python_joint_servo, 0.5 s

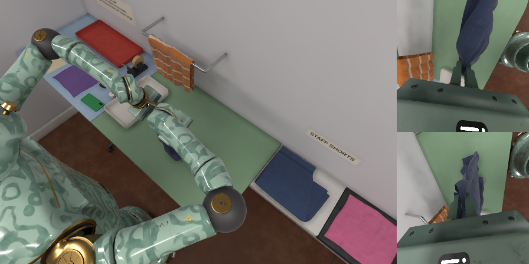R joints 106 35 -102 115 105 -89 17, 462 -110 393, 36 6 -93, -93 -1 -36, 12. L joints 108 19 -102 106 107 -90 26, 464 27 400, 37 -5 -93, -93 -2 -37, 9. Torso joints 479. Base. Camera 182 -433 1129, 38 34 -86, 66 -75 -1
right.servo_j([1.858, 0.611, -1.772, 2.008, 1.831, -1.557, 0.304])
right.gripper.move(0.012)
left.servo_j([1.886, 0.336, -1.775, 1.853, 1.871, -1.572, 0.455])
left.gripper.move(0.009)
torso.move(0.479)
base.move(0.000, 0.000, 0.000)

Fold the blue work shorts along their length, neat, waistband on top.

right.gripper.move(0.006)
left.servo_j([1.886, 0.336, -1.775, 1.852, 1.872, -1.572, 0.454])
left.gripper.move(0.005)
base.move(-0.141, -0.015, 0.000)
